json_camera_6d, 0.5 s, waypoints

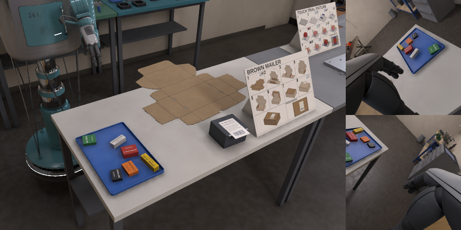R -668 -154 1147, -6 80 60, 58 52 -63, 96, tips 15 -12 123, 21 106 124, 4 106 125. L -358 -249 1412, -6 80 60, -58 -52 63, 96, tips 15 12 123, 21 -106 124, 4 -106 125. Base. Camera 905, 6 -80 -60
{"right": {"position": [-0.668, -0.154, 1.147], "rotation": [0.812, -0.312, 0.492, 0.580, 0.517, -0.630], "gripper": 0.096, "thumb": [0.015, -0.012, 0.123], "index": [0.021, 0.106, 0.124], "middle": [0.004, 0.106, 0.125]}, "left": {"position": [-0.358, -0.249, 1.412], "rotation": [-0.813, 0.313, -0.491, -0.580, -0.518, 0.629], "gripper": 0.096, "thumb": [0.015, 0.012, 0.123], "index": [0.021, -0.106, 0.124], "middle": [0.004, -0.106, 0.125]}, "base": [0.000, 0.000, 0.000]}

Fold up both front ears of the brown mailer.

{"right": {"position": [-0.667, -0.154, 1.147], "rotation": [0.812, -0.312, 0.493, 0.580, 0.517, -0.629], "gripper": 0.096, "thumb": [0.015, -0.012, 0.123], "index": [0.021, 0.106, 0.124], "middle": [0.004, 0.106, 0.125]}, "left": {"position": [-0.357, -0.249, 1.412], "rotation": [-0.813, 0.312, -0.492, -0.580, -0.518, 0.629], "gripper": 0.096, "thumb": [0.015, 0.012, 0.123], "index": [0.021, -0.106, 0.124], "middle": [0.004, -0.106, 0.125]}, "base": [0.005, 0.067, 0.012]}
